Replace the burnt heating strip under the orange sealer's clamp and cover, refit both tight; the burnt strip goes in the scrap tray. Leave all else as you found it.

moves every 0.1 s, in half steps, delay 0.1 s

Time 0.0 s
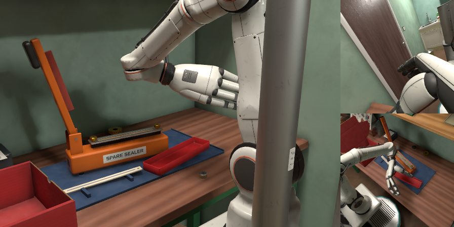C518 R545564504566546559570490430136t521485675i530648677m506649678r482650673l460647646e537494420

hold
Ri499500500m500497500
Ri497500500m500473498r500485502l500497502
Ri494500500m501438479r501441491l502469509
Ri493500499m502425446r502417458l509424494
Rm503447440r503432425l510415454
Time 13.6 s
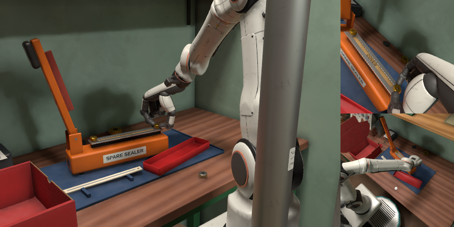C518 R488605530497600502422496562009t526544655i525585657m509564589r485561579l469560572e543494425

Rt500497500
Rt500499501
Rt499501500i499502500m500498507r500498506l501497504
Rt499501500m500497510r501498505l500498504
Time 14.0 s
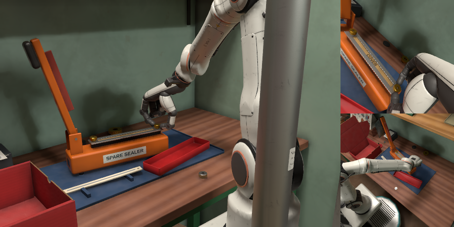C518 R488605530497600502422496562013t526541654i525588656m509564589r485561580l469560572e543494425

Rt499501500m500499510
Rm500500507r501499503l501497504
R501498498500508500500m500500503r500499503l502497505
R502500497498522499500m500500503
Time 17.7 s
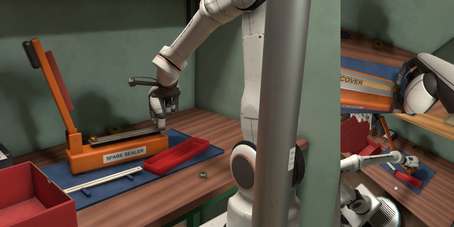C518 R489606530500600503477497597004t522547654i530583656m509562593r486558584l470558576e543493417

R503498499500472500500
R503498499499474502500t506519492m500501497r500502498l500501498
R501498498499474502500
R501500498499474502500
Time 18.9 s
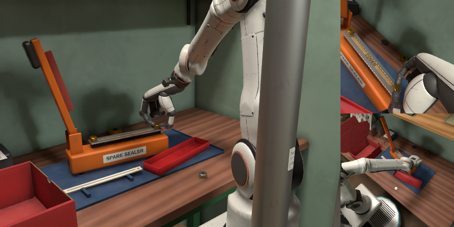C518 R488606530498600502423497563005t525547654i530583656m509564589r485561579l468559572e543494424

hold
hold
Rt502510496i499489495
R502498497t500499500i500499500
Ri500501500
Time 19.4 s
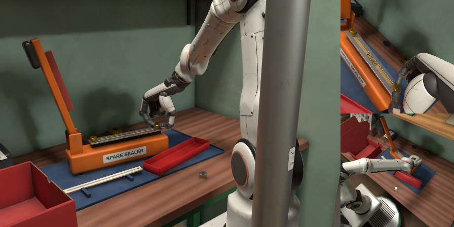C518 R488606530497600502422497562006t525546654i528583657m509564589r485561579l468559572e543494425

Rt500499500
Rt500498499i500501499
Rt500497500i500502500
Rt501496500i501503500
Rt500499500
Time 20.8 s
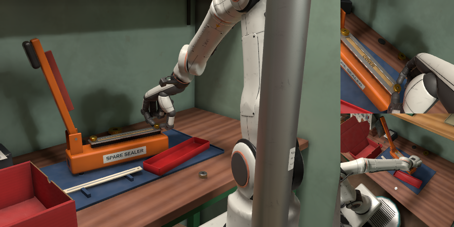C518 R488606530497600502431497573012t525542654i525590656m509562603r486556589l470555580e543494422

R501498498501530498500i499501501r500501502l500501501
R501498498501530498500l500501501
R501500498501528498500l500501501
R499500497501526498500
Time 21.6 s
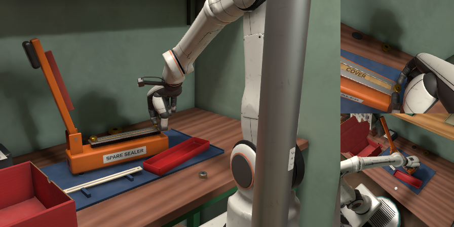C518 R488606529498600503468497595012t525542654i525590656m509562603r486558592l470556583e543493417

R502500501501532498500
R500500500501532498500
R500498500500528500500
hold
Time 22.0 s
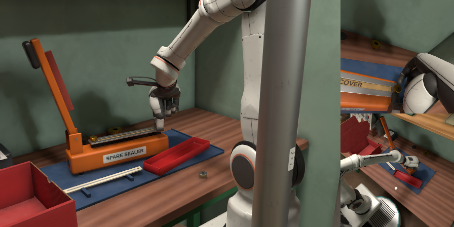C518 R489606530499600503491497600012t525542654i525590656m509562603r486558592l470556583e542493417

R503500499501504498500
Rm500500501l500500501
hold
hold
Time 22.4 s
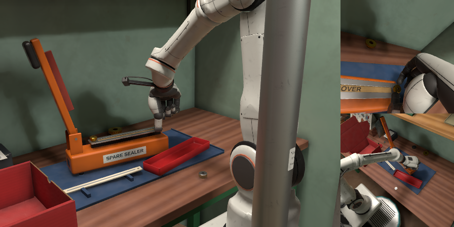C518 R489606530500600504498496600012t525542654i525591657m509561604r486558592l470556584e542493417

Rt500504501i501495500m500500502r500500502
Rt500505501
Rt499501501i500494500
Rt499498500i500495500
Ri500498500
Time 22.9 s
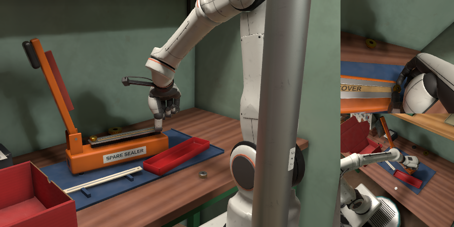C518 R489605529500600504498496600008t525545655i525586657m509561606r486557594l470556584e542493417

Rt501507497i501494497m500501498r500500498l501500499
Rt502517493i503486492m500500496r500500496l501501497
Rt502523489i504479487m500500495r500500496l501501496
Rm500500495r499500496l501501496
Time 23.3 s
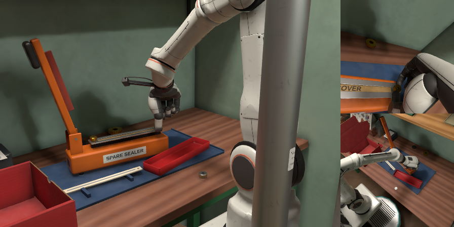C518 R489606529500600504498496600005t525546654i527584656m509562603r486557591l470556582e542493417

Rt504522490i501479488m500500495r499500496l500501497
R497496501500494500500t507521491i495481489m500500496r500500496l500501497
R500496500498478499500m500500496r500501496l500501497
R503498499499468502500m500500496r500501496l500501497
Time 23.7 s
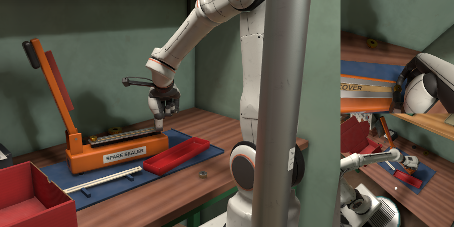C518 R488606529500600503494497600004t523547654i526583656m509562596r486557586l470558577e542493417

R503498499499468502500m500500496r500501496l500501497
R503498499500468500500m500500496r500501496l500501497
R500498500502470501500
R503498499501474503500m500502498r499502498l500501498
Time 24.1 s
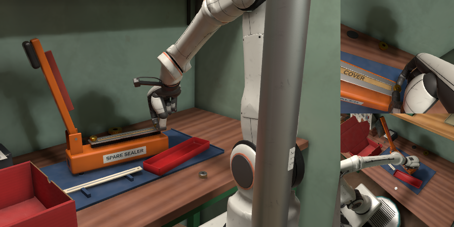C518 R488606530500600503469497595004t525546654i526583656m509562591r486559581l469559573e543493417

R503498499499474502500
R503498499500474500500
R503498499499474502500
R501498498499472502500
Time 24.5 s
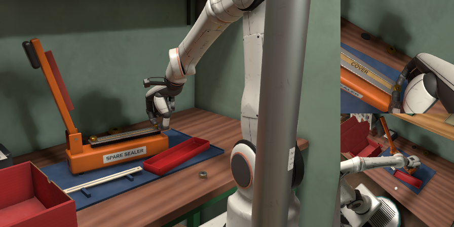C518 R488606530499600503451497587005t525547654i526583656m509564590r485560580l469560572e544493418

R501500498499468502500
R503500499501466503500
R503498499501464503500
R501498498499464502500
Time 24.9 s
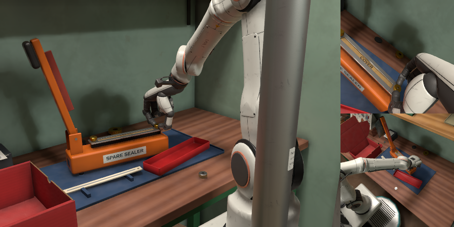C518 R488606530498600503432497573005t525547654i526583656m509564590r485560580l469560572e543493421

R503498499499476502500
R503498499
hold
hold
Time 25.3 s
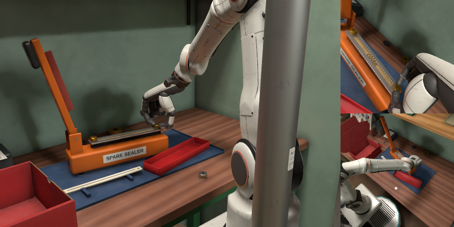C518 R488606530497600503422496562006t525546654i526583656m509564590r485560580l469560572e543494425

Rt501513495i502488494
Rt500501500i500498500
Rt500499500i500501500
Rt500498500
Rt500498499i500501499
Rt500498499i500502499
Rt500497500i500503500
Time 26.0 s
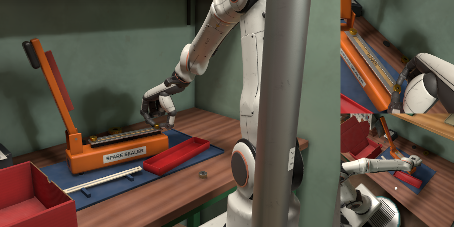C518 R488605530497600502422496562009t525544654i525585656m509564590r485560580l469560572e543494425

Rt500499500
Rt500501500i500503500m500499502r500499502l500499502
Ri499502500m500499507r500498506l500500504
Rm500499508r501498506l501497506
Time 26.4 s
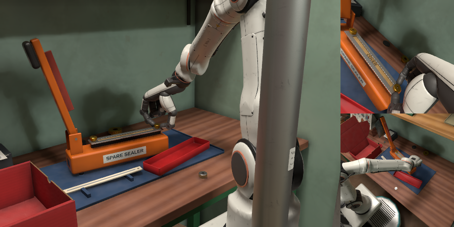C518 R488606530497600502422496562012t525542654i525589656m509563590r485560580l468560573e543494425

R501498498t499500501m500500508r501500505l500499504
R501498498500506500500m500499507r500501505l502496505
R501498498500520500500r499500503l501498504
R502500497500530500500m500500503r499500503l501498504
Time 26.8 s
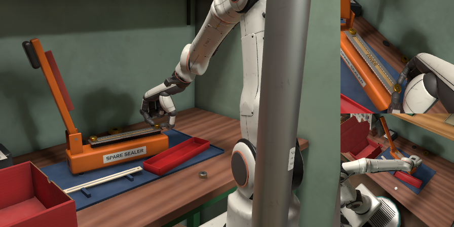C518 R488606530497600502423496564012t525543654i525590656m509562601r486559588l469557579e543494424

R502500497500532500500r500499502l500500502
R499500497501530498500m500500501r500499502
R501500498501530498500m500500501r500499502
R501500498501530498500l501500501
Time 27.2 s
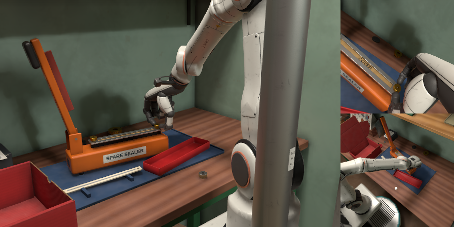C518 R488606530498600502440497580011t524543654i525590656m509562603r486558592l469555583e544493420

R501498498500528500500
R499498497500526500500i500501501
R501500498501526498500
R501500498501526498500
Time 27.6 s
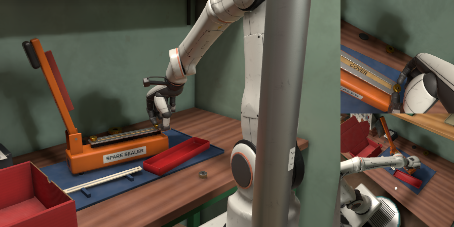C518 R489606530498600503461497592011t524543655i525590656m509561604r486557593l470555584e544493417

R501500498500526500500
R500500500500530500500
R500500500501532498500
R502500501501532498500
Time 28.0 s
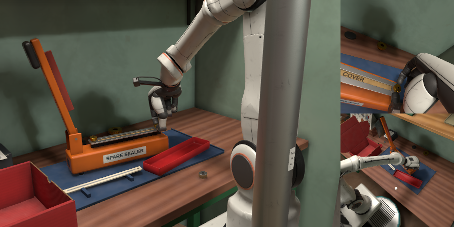C518 R488606529498600503478497598011t524543655i525590656m509562604r486557593l470555584e543493417

R503498499501528498500
R501498498500516500500
hold
R500500500
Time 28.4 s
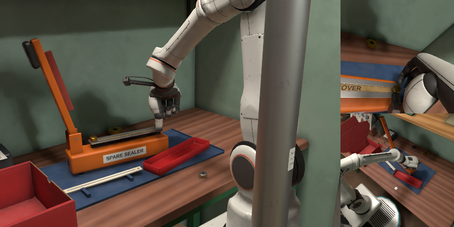C518 R489606530499600504497496600012t524543655i525591657m509562604r486557593l470555584e542493417

Ri499499499
R498498496
R488498482i500499500
R478498471
R481498471m500500501
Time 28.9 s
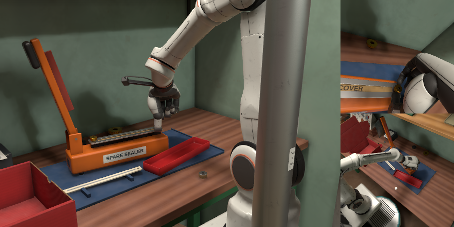C518 R487605527499600504497496600012t524543655i524592657m509562604r486557593l470555584e542493416

R488500490
R493500539
R497498565i500498499
R507498536
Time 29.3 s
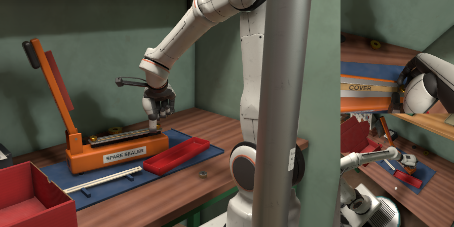C518 R484605531500600503497497600012t524543655i524590657m509561605r486557593l470555584e539494421

R518498495r500500501l500500501
R528496483i500501500
R533498490i500501500
R535498502t497501499
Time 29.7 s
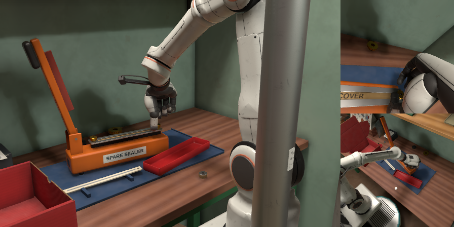C518 R487605531500600503497497600014t527541655i525591657m509561605r486557594l470555585e541493419

R533500512t497504499i500499500
R527498520t497505499
Rt499506499
R491500485
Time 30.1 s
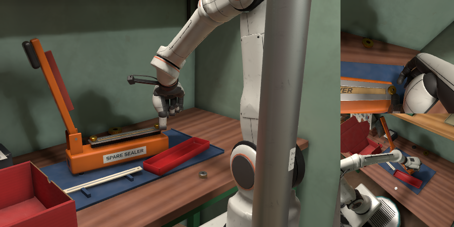C518 R492605533499600503497497600015t523540655i525591657m509561605r486557594l470555585e542493418

R473500461t501504499
R473498465t503502499
R480498480
R483500486498500499500t501498500
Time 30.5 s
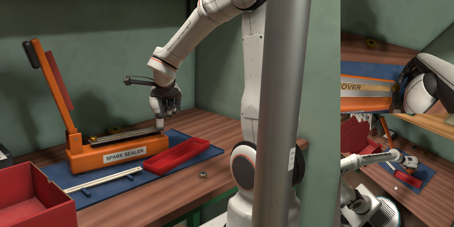C518 R488605528499600504497496600009t524545654i524591657m509561605r486557594l470555585e542493416

R482500483
R485502478t500498501i500498499
R489502491500500500500
R493500536
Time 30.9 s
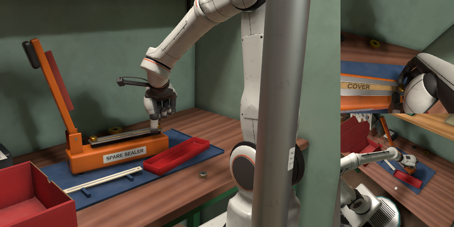C518 R485605525500600503497497600012t524543654i524592657m509562605r486557594l470555585e542493416

R497498565i500497499
R509498537i500499500
R518498495m500500501
R528496483
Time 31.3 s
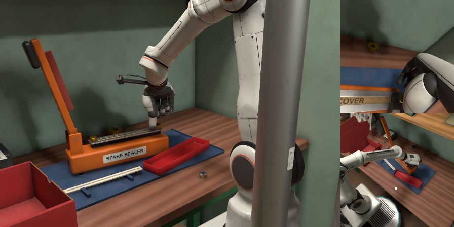C518 R484605533500600502497498600012t526542655i525590656m509561605r486557594l470555585e539494422

R534498489
R535498502t497502499
R533498512t497504499
R526498519t497505498
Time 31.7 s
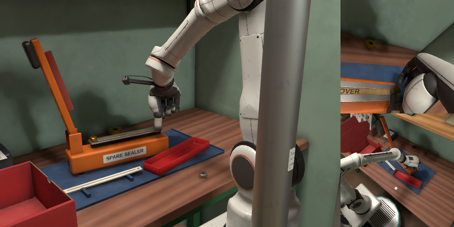C518 R490605531500600504498496600015t525539656i525590657m509561605r486557594l470555585e541493418

Rt499506498
R491500485
R476500460t502504499
R474498463
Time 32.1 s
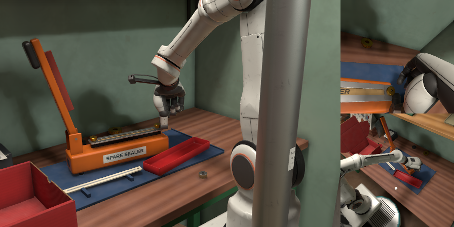C518 R492605532500600503497497600011t521543654i525590657m509561605r486557594l470555585e542493418

R478498478t503501500
R483500486t501498501
R484500485
R484500480
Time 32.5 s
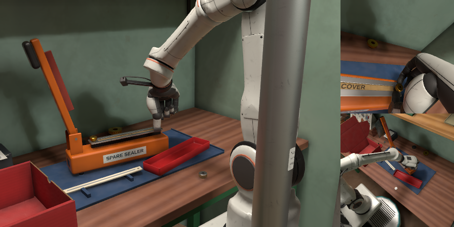C518 R486605527500600504498496600011t524544654i524592657m509561606r486557594l470555585e542493416

R489500491t500499500
R493500536
R496498564i500497499
R507498536i500499499
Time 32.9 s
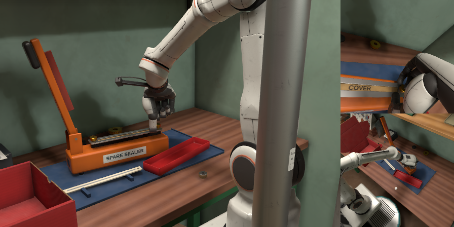C518 R484605531500600503497497600011t524543655i524590657m509561606r486557594l470555585e539494421

R519498493
R528496483i500501500
R534498489
R535498502t497502499
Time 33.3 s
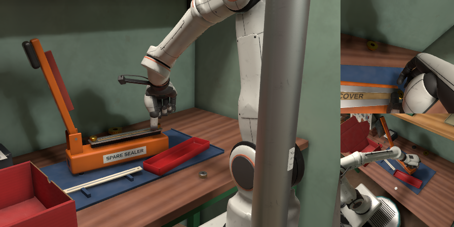C518 R486605531500600503498497600013t527541655i525590656m509561606r486557594l470555585e540493419

R531500511t497504499
R526500519t497505498
Rt499506499
R491498485
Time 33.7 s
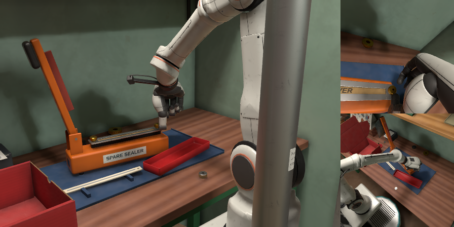C518 R493605533500600503497497600014t522541655i525591656m509561606r486557594l470555585e542493419

R476498460t502504499
R477498466
R486498481t503501500
R492500490t501498501
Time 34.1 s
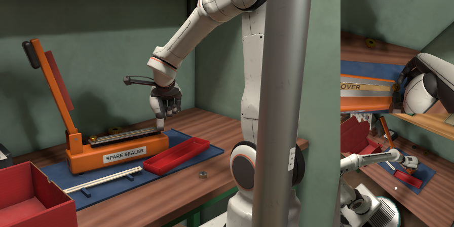C518 R489605528500600504498496600009t524545654i525591656m509561606r486557594l470555585e542493416

R494500494i500499500
R495500497
Rt500499500i500497499
hold
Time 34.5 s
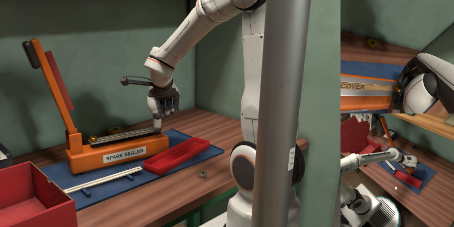C518 R488605527500600503498497600012t524544655i524593657m509561606r486557594l470555585e542493416

Ri500496499
hold
hold
hold
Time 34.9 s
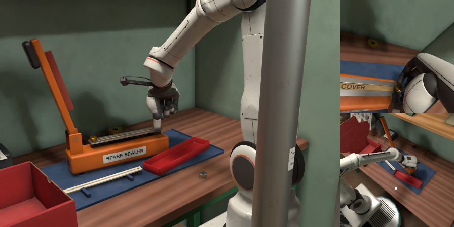C518 R487605527500600503498497600012t524543655i524592657m509561606r486557594l470555585e542493416

R501500496i500496499
R494500491i501496499
R488500485i501495499
R487500480
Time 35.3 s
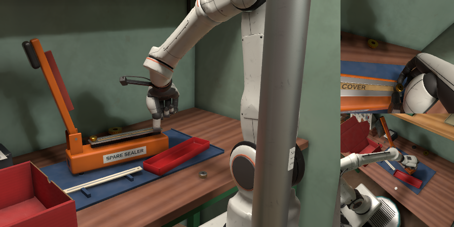C518 R486605527500600503498497600012t524543655i525592657m509561606r486557594l470555585e542493416

R491500485
R494500527
R496498567i500497498
R505498547i499501500
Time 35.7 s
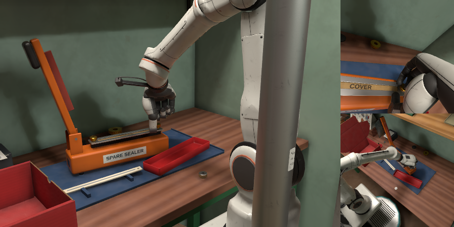C518 R484605527500600504497496600010t524543655i525588656m509561606r486557594l470555585e541493417

R514498500i499503501
R527496482
R532498488
R536500500t496501500i500501500
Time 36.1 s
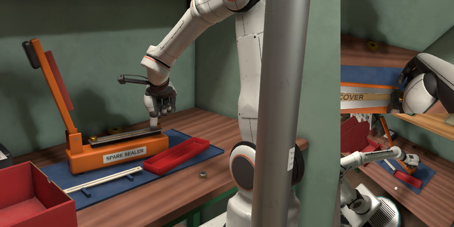C518 R487605531500600503498497600013t527541655i525590657m509561606r486557594l470555585e541493419

R534498510t496503499
R528500519t496506498
R517498518t499506498
R495498489t500506499
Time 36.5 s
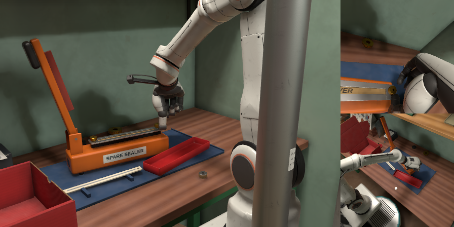C518 R492605533500600503497497600015t522540655i525590657m509561606r486557594l470555585e542493418

R476500460t501504499
R473498461t503502500
R478498476
R483500486t502498501
